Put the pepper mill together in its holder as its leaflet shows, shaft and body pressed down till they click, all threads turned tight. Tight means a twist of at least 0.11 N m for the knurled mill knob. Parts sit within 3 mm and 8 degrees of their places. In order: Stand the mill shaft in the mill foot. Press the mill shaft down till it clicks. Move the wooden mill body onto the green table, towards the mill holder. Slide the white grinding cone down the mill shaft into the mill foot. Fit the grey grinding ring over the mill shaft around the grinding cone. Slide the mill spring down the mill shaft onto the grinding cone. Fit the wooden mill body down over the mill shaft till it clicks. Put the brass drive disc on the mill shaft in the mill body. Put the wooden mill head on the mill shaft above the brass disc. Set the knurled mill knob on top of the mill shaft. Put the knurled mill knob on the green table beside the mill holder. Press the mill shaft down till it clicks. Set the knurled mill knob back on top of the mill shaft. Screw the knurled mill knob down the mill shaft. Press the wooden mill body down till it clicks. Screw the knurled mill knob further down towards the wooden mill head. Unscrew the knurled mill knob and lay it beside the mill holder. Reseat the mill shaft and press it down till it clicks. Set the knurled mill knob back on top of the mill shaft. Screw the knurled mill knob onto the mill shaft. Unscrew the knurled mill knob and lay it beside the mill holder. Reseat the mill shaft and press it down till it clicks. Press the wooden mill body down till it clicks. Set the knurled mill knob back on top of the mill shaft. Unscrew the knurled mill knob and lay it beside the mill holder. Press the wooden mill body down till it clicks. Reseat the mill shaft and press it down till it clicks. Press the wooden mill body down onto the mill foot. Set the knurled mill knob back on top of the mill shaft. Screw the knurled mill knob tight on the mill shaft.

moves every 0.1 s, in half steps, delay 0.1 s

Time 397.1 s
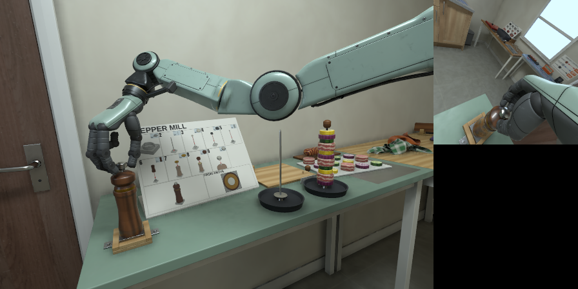C511 R441532372500600500436500423029t519532648i531581650m508580650r487549576e532498367

R501496502r500500501
R501494502r500500501
R500496500
hold
hold
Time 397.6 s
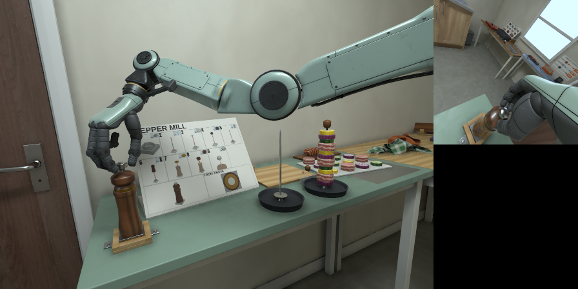C511 R441531372500600500436500423029t519532648i530581650m508580650r487548580e532498367

Rt501502500i500497500m500497500
Rt501504500i500495500m500495500
Ri500495500
Rt500503500i500495500m500495500
Rt500503500i500495500m500495500
Ri500499500m501500500
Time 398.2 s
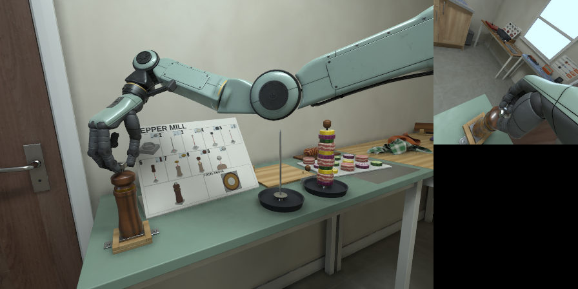C511 R441531372500600500436500423019t520536648i531575650m508574650r487548580e532498367

Rt500499500i500499499m500500499
Rr500500499
Ri500499500m500499500
Rr500500498
hold
Rt500501500
hold
Rt500504499i500497499m500498499r500500499
Rt501508498i499496498m500496498r500500497
Rt501510498i499495498m500495498r500500496
